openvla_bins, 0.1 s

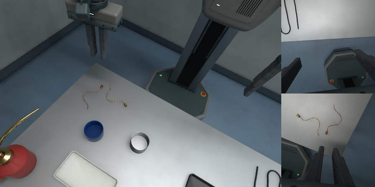R -134 -129 544, -14 53 84, -96 -29 2, 20. L 353 22 450, -14 53 84, -90 -42 11, 128. Camera 568, 14 -53 -83

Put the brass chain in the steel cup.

131 139 139 130 122 119 39 128 128 128 128 128 128 255
